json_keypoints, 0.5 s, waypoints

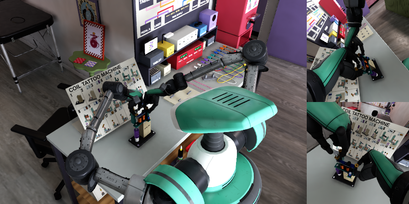R 465 -150 1061, 2 43 -90, 100 4 4, 3, tips 15 35 124, 16 60 125, 6 45 63, -10 43 56, -22 42 51. L 463 -73 1109, -1 -4 -100, -11 99 -4, 11, tips 15 -29 124, 15 -65 125, 6 -43 74, -10 -41 65, -21 -40 59. Base. Camera -223 566 1950, 51 -56 -65, -74 -67 0
{"right": {"points": [462.9, -201.8, 1168.8, 453.5, -150.5, 1060.1, 476.3, -149.7, 1061.0], "thumb": [15.4, 34.6, 123.7], "index": [15.7, 59.8, 125.4], "middle": [6.4, 45.2, 63.0], "ring": [-10.4, 43.2, 56.0], "little": [-21.9, 41.9, 51.0]}, "left": {"points": [463.9, -68.3, 1229.1, 461.1, -57.5, 1108.6, 464.6, -87.8, 1109.7], "thumb": [14.7, -28.8, 124.4], "index": [15.3, -65.2, 125.3], "middle": [6.1, -43.4, 73.6], "ring": [-9.6, -40.7, 65.2], "little": [-21.2, -39.5, 58.8]}, "base": [0.0, 0.0, 0.000]}

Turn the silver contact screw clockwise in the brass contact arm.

{"right": {"points": [462.2, -201.8, 1169.4, 454.2, -150.4, 1060.7, 474.2, -149.7, 1061.5], "thumb": [17.2, 52.9, 116.8], "index": [18.9, 39.5, 117.4], "middle": [6.3, 44.9, 63.4], "ring": [-10.5, 43.4, 56.0], "little": [-21.5, 41.9, 50.8]}, "left": {"points": [464.2, -68.3, 1229.7, 461.8, -61.2, 1109.4, 464.4, -84.3, 1110.2], "thumb": [15.8, -34.6, 123.5], "index": [15.4, -58.5, 125.3], "middle": [5.9, -43.5, 74.1], "ring": [-9.7, -39.8, 65.8], "little": [-20.6, -38.8, 60.0]}, "base": [0.1, 0.0, 0.000]}
